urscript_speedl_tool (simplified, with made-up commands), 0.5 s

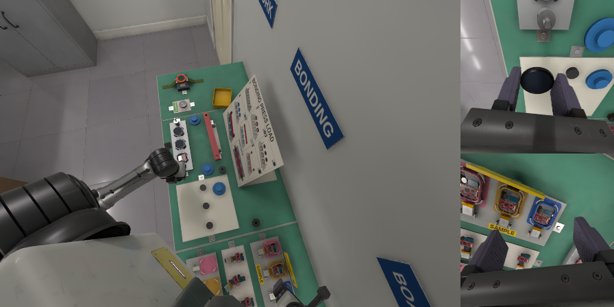R 200 729 -229, 16 98 9, 71 -5 -70, 94. L -221 740 190, 0 100 0, 100 0 5, 44. Base. Head 41 69. Camera 846, 0 93 36, 100 0 0

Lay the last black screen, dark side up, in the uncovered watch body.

right: speedl(in_tool([0.000, 0.000, 0.000, 0.00, 0.00, 0.00]), a=5)
right: rq_move(0)
left: speedl(in_tool([0.196, -0.014, 0.049, 0.00, 0.00, 0.00]), a=5)
left: rq_move(142)
set_base([0.000, 0.000, 0.000])
set_head([0.00, 0.00])
